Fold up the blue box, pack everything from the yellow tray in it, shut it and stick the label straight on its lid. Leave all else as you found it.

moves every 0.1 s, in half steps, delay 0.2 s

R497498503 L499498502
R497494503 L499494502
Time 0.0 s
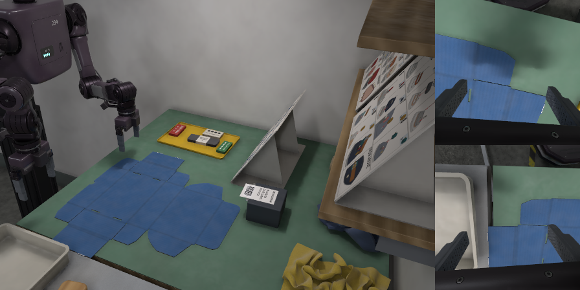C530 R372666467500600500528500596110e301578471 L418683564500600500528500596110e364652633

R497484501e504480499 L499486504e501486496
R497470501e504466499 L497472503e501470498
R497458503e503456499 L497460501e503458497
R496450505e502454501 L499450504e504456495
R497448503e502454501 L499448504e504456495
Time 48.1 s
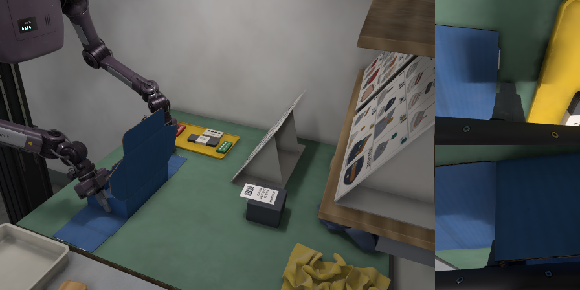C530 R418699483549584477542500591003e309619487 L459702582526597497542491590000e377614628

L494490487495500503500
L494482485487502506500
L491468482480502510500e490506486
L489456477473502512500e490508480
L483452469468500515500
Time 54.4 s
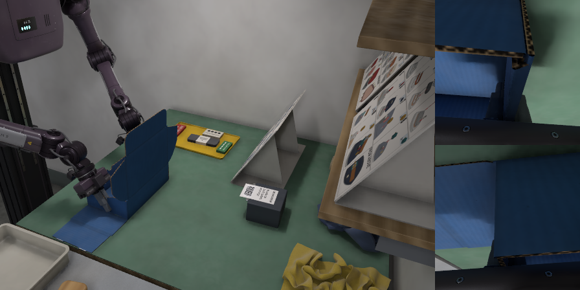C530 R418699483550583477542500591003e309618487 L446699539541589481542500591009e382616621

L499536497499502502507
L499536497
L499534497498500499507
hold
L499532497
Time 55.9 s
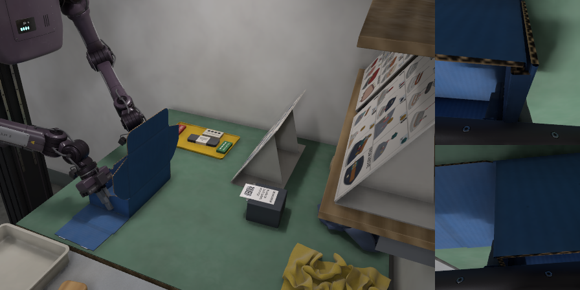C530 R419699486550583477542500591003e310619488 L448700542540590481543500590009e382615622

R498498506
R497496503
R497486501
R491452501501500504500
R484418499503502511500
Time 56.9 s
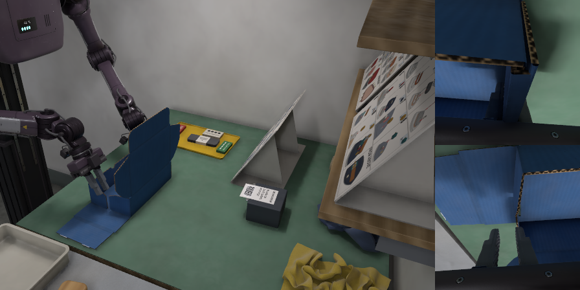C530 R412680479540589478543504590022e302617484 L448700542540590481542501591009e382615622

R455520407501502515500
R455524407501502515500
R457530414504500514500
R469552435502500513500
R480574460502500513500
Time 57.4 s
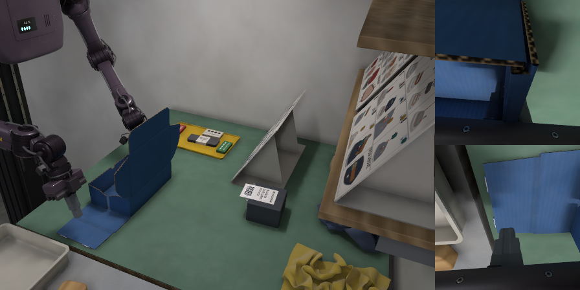C530 R400686453527594481542506590000e301617492 L448700542540590481542501591009e382615623

R490570480501500511500
R497552497501502509500 L500512506
R499526502
hold
hold
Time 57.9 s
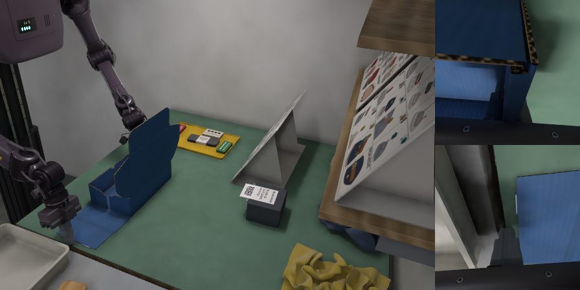C530 R397702447518597482542509590000e308619489 L448700542540590481542500591009e382615623

hold
hold
Re496498486
Re490494465
Re489492452
Re492490447
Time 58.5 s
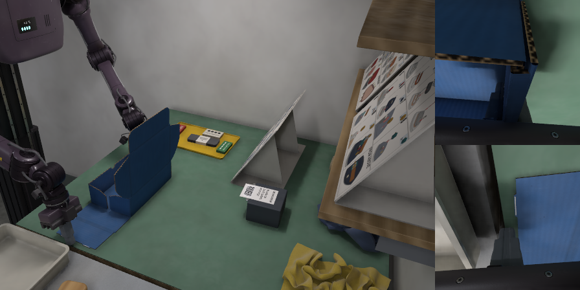C530 R397702447518597482542509590000e307618485 L448700542539590481543501591009e382615623

Re495486446
Re499484447
Re501486452
R501502503
R503504505
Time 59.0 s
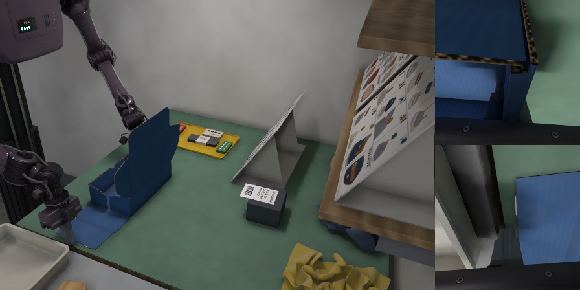C530 R397702447518597482542509590000e306614471 L448700542539590481543500591009e382615623

R504502512
R507498517
R506492513503500497500
R505482510510498495500
R508468515520498492500e496506526
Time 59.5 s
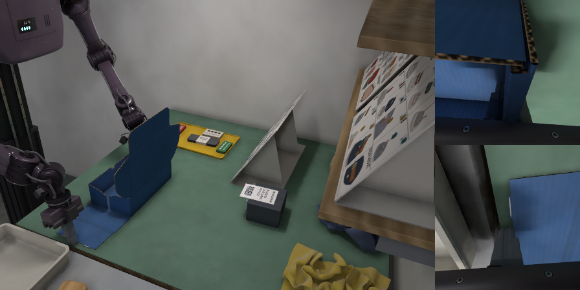C530 R398702449518597483543508590000e306614471 L448700542540590481542500591009e382615623

R508458521527500488500e501508530
R513452530530500485500e509512537
R516456539533500484500
R520464549535498482500
R523476556535498484500
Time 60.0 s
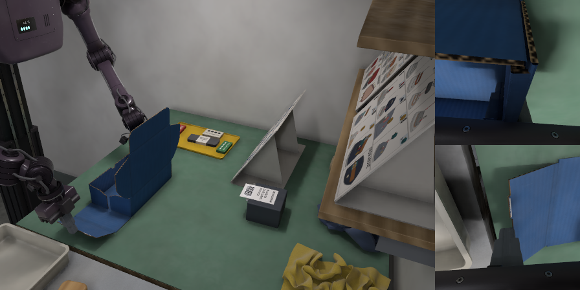C530 R400691453529595505542482589000e307617479 L448700542540590482542500591009e382615623

R526492561527500488500
R523506552520500492500
R511528529
R503548511
R501556504501500498500
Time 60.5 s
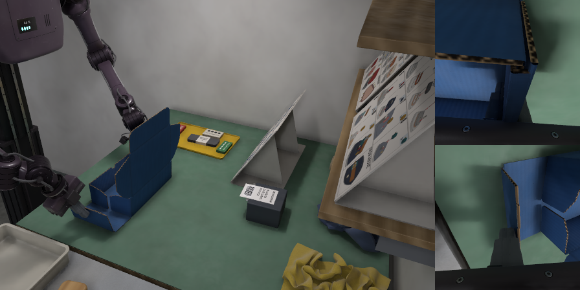C530 R405690464538589525539460583000e313619484 L448700542540590481542500591009e382615623

R501552504499502496500
R500532506
R500506506
R502482507
R503466509498500499514
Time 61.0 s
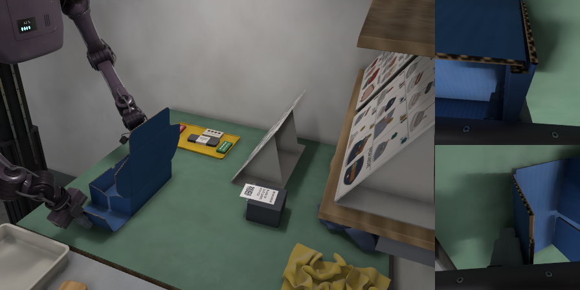C530 R406700465540588525539459583000e313619484 L448700542539590481542500591009e382615623

R506452513497500501500
R508444520497500503526
R515444532495500503500
R520452547493500502527
R525464557491500503500
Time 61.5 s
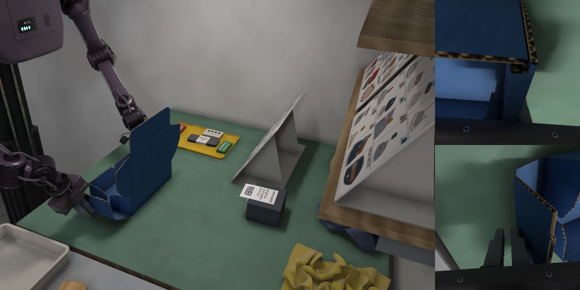C530 R408686470538590522539463584031e311619487 L448700542540590481542500591009e382615623

R528478562491500503500
R528494562491500501500
R526504555491500501500
R520512542488500504500
R517514537488500504506
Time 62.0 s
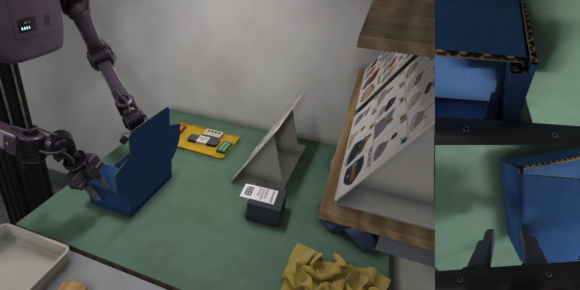C530 R415682484536592513541472587034e310619490 L449700543540590482542500591009e382615622

R509526530485500506500
R503534518484500505500
R496522499487500502500
hold
hold
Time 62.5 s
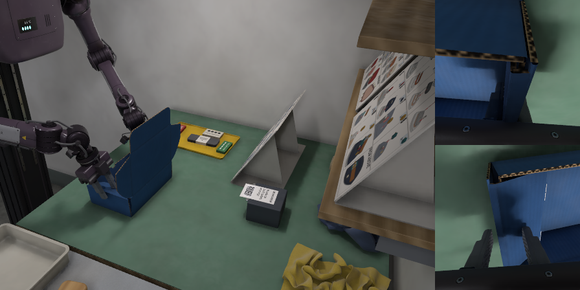C530 R417686489533594502542484589041e311618482 L449700543539590481542500591009e382615623

hold
hold
R509520499488500504500
R519536500475500504500
R521544488470502494500
R518544478472502484500
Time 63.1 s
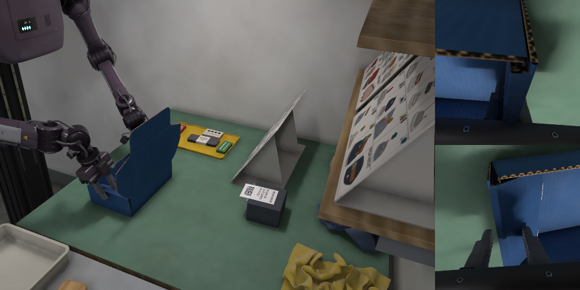C530 R419689490533594497542489590041e315618476 L449700543539590481542500591009e382615623

R510538476482500485500
R504528480492500491500
R500516487
hold
hold
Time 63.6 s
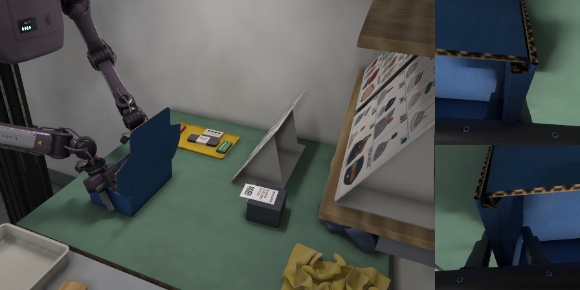C530 R422698486541589481542500591041e321616469 L449700543540590481542500591009e382615623

R500500500500500500460
hold
hold
hold
hold
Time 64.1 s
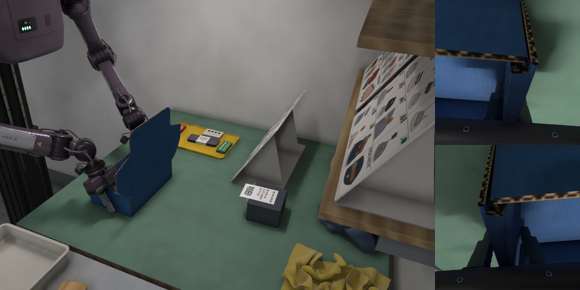C530 R422699486541589481542500591022e321616469 L449700542539590481543500590009e382615623

hold
R499500502
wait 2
R499510502498498499507
R499518502
R499528502
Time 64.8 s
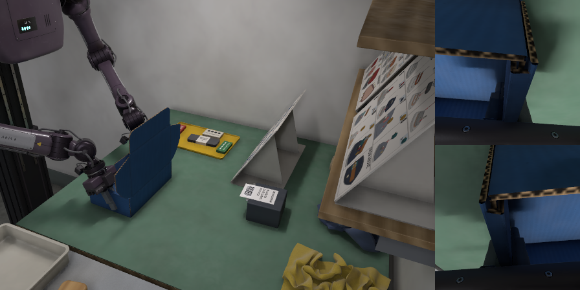C530 R422699485541589481542500591009e321616469 L448700542539590481543500590009e382615622

R499536502
R499538502501498498507
R499536502
R499536502
hold
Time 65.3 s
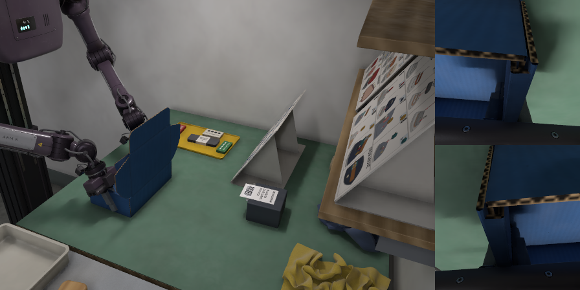C530 R422700485540590481543500591010e322616470 L448700542539590481543500591009e382615622

hold
hold
hold
hold
R499518502499498497490
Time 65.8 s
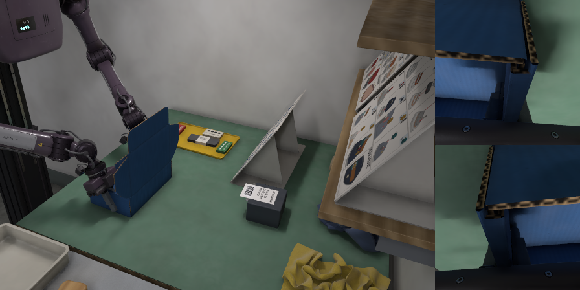C530 R422700485540590481543500590010e322616470 L448700542540590481542500591009e382615622

R499504502499498496516
R501500503
hold
hold
hold
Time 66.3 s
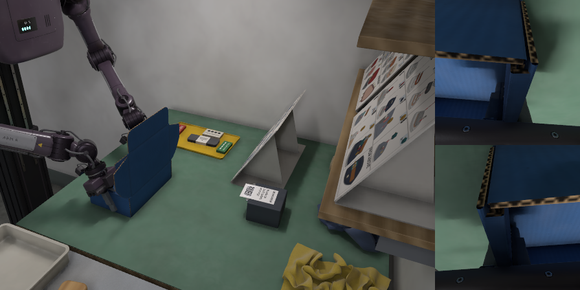C530 R422700486539590482542500591016e321616470 L448700542540590481542500591009e382615623

hold
R497496501
R495458503498500499500
R492416504
R492406499504496495500e465486473
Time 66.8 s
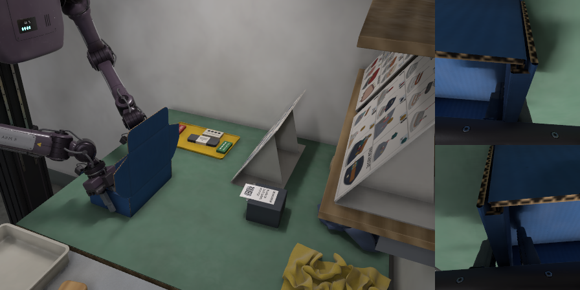C530 R422696486541589481542500591026e319616468 L448700542540590481542500591009e382615623

R491418495507490492474e455488483 L499510504
R494438487513484487500e444490498
R495454477516478482500
R494462466518474478500
R492464455516474478500
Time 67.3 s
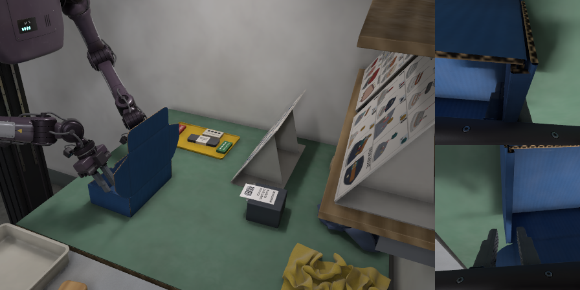C530 R420674482553585497527486595009e306612465 L448700542540590481542500591009e382615623

R490460440508476477500
R492452428497478478500
R505454428482488484500
R523460436470500488500
R554472453472504491500
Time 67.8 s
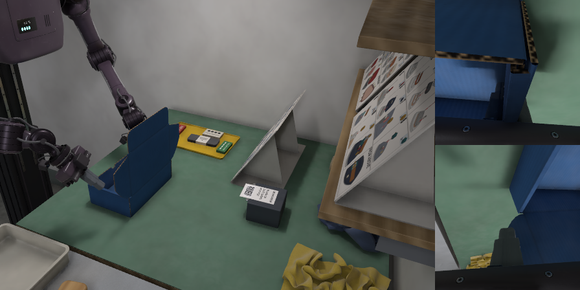C530 R419664466566575507507484598000e296604456 L448700542540590481543500591009e382615623

R572484473479502493500
R556492502487500496500
R525496525
R499498527
R486500523
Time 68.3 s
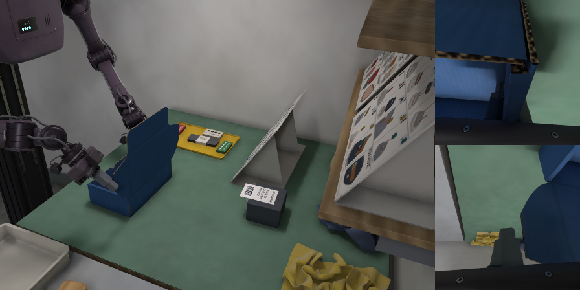C530 R432660462570571494508500600000e305607456 L448700542539590481543500590009e382615623

R475502525
R470502532
R466502546
R465502556
R475502563
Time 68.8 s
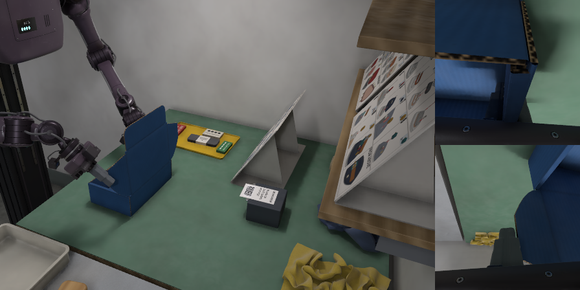C530 R425659468570571494509501600000e299606458 L448700542539590481542501591009e381615623

R487502565
R499500565
R511500561
R528500556
R535502547
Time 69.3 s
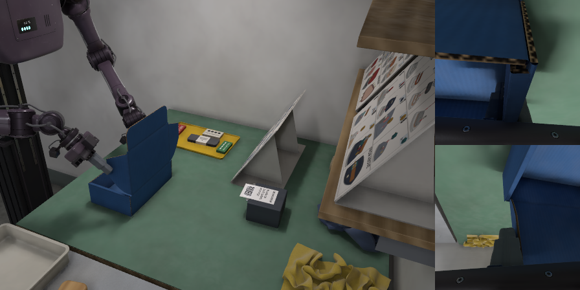C530 R424659485570571494508500600000e299609463 L448700542540590481542501591009e382615623

R526500530
hold
R477498486
R451498463e454468468
R447500436e449458456
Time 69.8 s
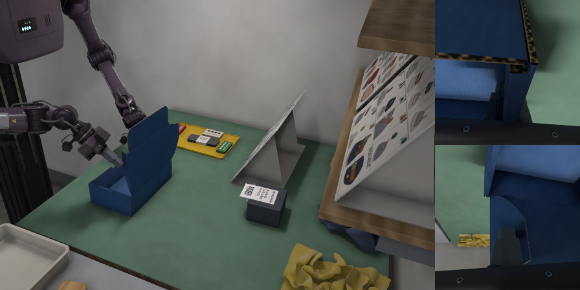C530 R427659489570571494508501600000e302611466 L448700542539590481542501591009e382615623

R460502424502502501500
R465512453505508510500
R466522493506516519500
R464528513507522523500
R465528518506522525500
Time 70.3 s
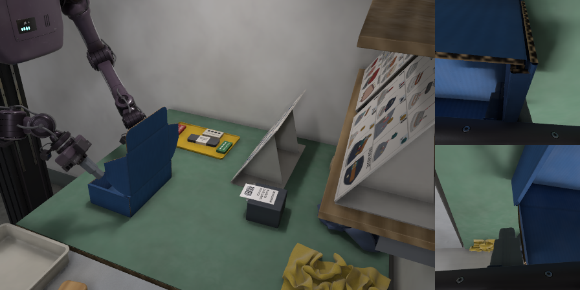C530 R415662476565576492515498599000e293604460 L448700542540590481543500590009e382615623

R463528515504522525500
R464530513505522523500
R464530513505524523500
R466526514503522522500
R480514510502514513500
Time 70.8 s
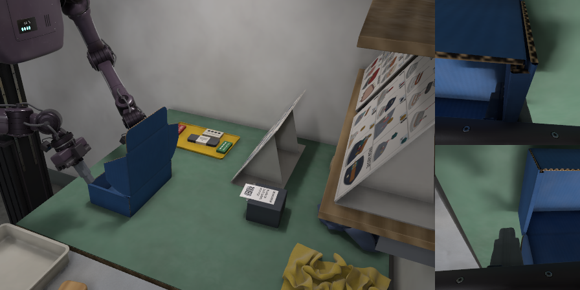C530 R404671480541590484538499592000e295609466 L448700542539590481543500590009e382615623

hold
hold
hold
L499504504
L499498504499500497517
hold
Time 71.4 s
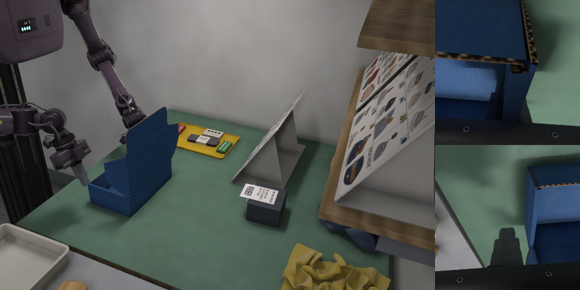C530 R403672481537591483542500591000e296610467 L448700542539590481543500590009e382615623

L499496504
hold
L497500503499500497500
hold
L499498502
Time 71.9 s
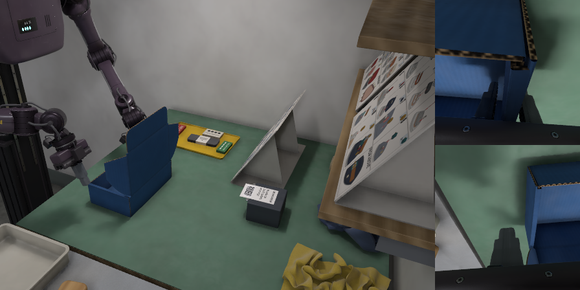C530 R403672481537591483542500591000e296610467 L448699542541589480543500590026e381615624

L499468502500500500500
R497500501 L499434502501500503500
L495420503504500508500
L490420505506500513500
L476426509509500518500
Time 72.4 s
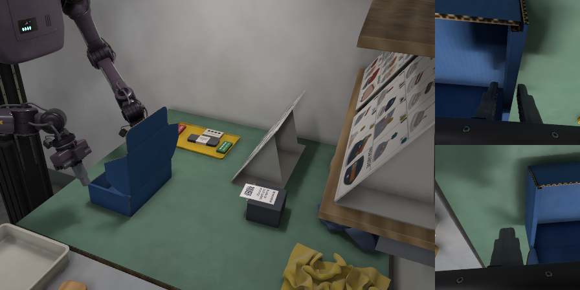C530 R403672481537591483542500591000e296609467 L448688543538591482543501590026e379614626

L465434516509500518500
L475462513
L489488507
hold
hold
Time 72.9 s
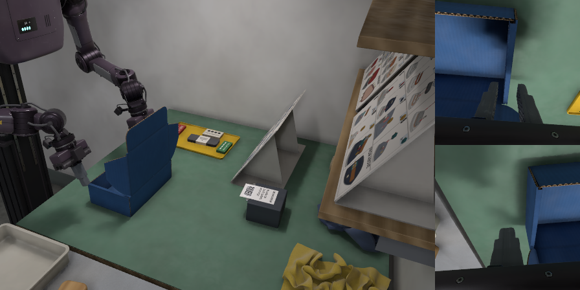C530 R402672481537591483542500591000e296609467 L442674545528595486543500590026e370617622

L500500500
hold
hold
L497498501
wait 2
B500501499
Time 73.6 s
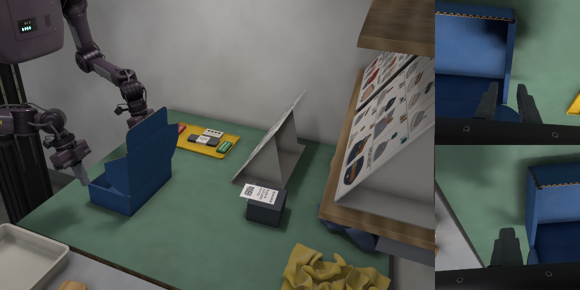C530 R403672481537591483542500591000e296609467 L443674545528595486543500590026e370617621

B501509496
B502521490
L502500507499500502500 B502530486
L504502512 B502529486
B501517492
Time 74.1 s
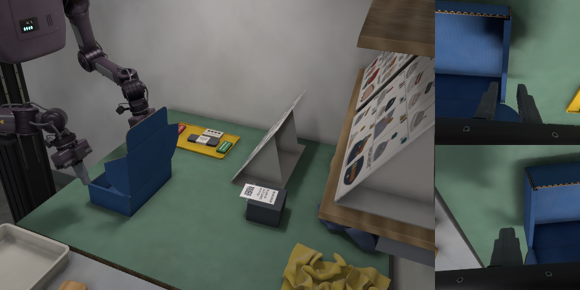C530 R404673485537591483544499590000e297610475 L446674548528595486545500589026e375617627

R495500496
hold
hold
hold
hold
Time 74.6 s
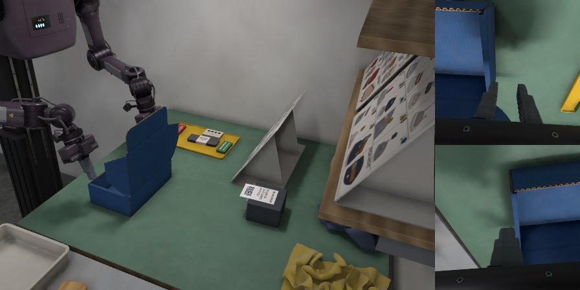C530 R404673488536591482546499589000e297609480 L447674550527595486547500589026e378617630

hold
hold
hold
hold
R480498460501498503500 L509518530499496502500
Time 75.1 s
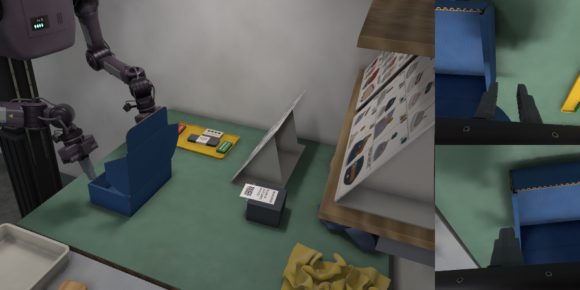C530 R405672489536591482546500589000e298609479 L448675552527595485546501589026e378617630

R463498420503496505500 L523538563499492504500
R454500409503496505500 L522542566496482505500
R455500413502496507500 L520534555494470504500
R463500427502496507500 L522528549496464505500
R473500447 L525524546499464504540
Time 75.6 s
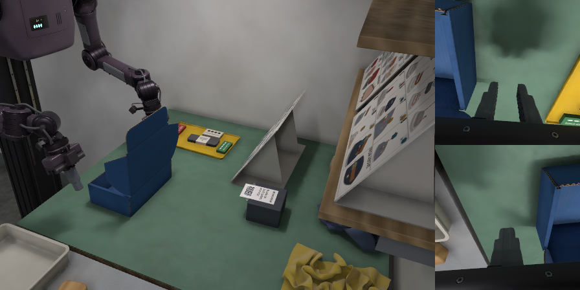C530 R396672470533593485543500590000e292611497 L453683564525596486533504594026e373617630

R487500470501500503500 L527520547501464504540
L529516547501464504540
R497498501 L531510546499464504540
L535506547499464504540
L537502546499466504540
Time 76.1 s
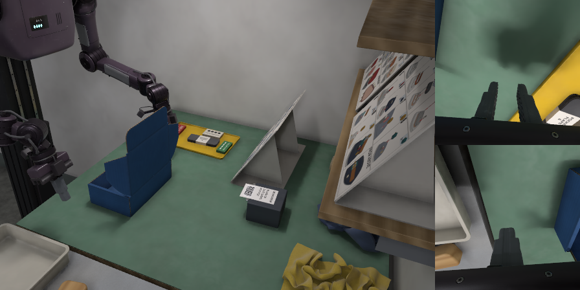C530 R393673463531594486542500591000e295613503 L461688577524597494499506600033e373618626

L541500543499466504540
L541500543499464502540
L539500542499464502540
L539498542499464502540
L539498542499464502528
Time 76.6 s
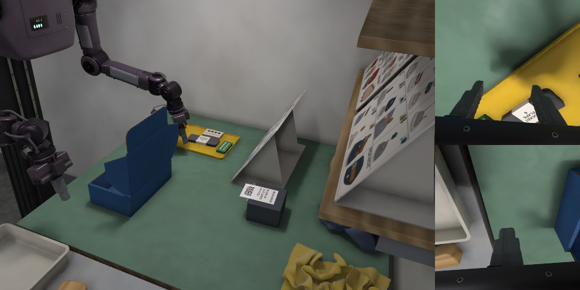C530 R393673463531594486542500591000e295613503 L472689589522598501465507593080e377620620

L540500545500464500500
L540500545500464500500
L540498545502464501500
L539498542502464501500
L539498542501466498500
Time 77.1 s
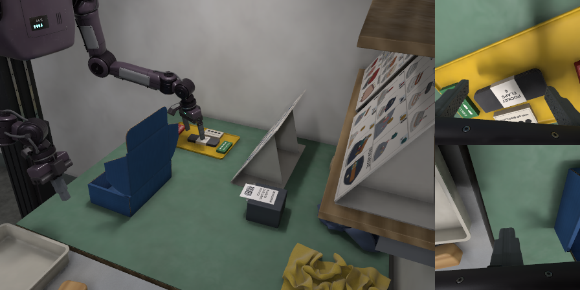C530 R393673463531594486542500591000e295613503 L484689601519598508435506576108e387619617

L541498543501466498500
L539498542503464499500
L537500540504464499500
L532500536508468503500
L525498527511474506500
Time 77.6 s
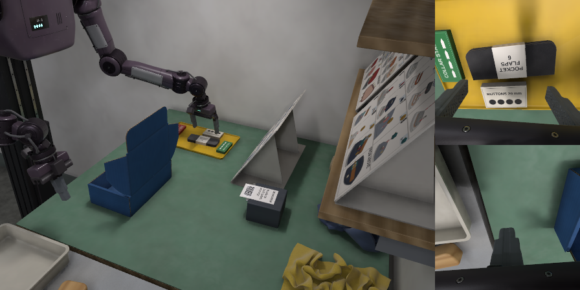C530 R393673463531594486542500591000e295613503 L496690614514598517412505547108e399616616

L513496517509486505500
hold
hold
hold
hold
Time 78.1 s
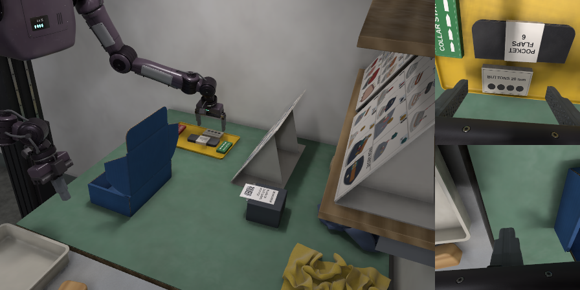C530 R393673463531594486542500591000e295613503 L499690617509597522408500539108e406614616

hold
L501528503
L504554506
L504552506500498500500
L503534505
